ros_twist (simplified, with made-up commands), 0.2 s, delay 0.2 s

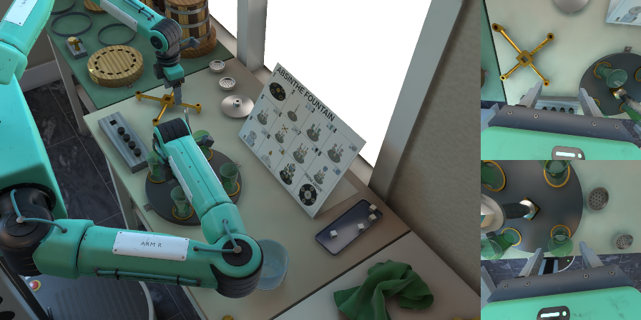R 432 -100 126, 0 0 -100, 22 -98 0, 74. L 545 219 172, 0 0 -100, 0 -100 0, 74. Base. Camera 197 -875 1174, 31 57 -76, 89 -46 1

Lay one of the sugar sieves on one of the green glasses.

right_twist: {linear: {x: 0.081, y: -0.084, z: 0.010}, angular: {x: 0.00, y: 0.00, z: -0.73}}
right_gripper: {position: 0.074}
left_twist: {linear: {x: 0.000, y: 0.000, z: 0.000}, angular: {x: 0.00, y: 0.00, z: 0.00}}
left_gripper: {position: 0.074}
cmd_vel: {linear: {x: 0.000, y: 0.000}, angular: {z: 0.00}}
